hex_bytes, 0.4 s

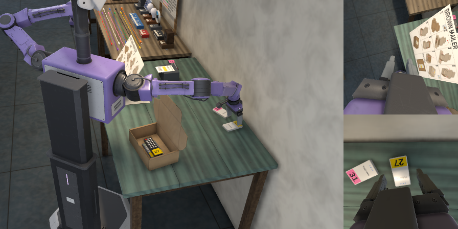R 434 1163 1595, 21 97 11, 47 0 -88, 84. L -445 845 1895, 5 87 50, 99 2 -13, 34. Base. Camera 1229, 4 59 81, 100 -7 0

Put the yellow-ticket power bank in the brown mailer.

7A97EB97C8008008001A8800800800800800800A43800800800
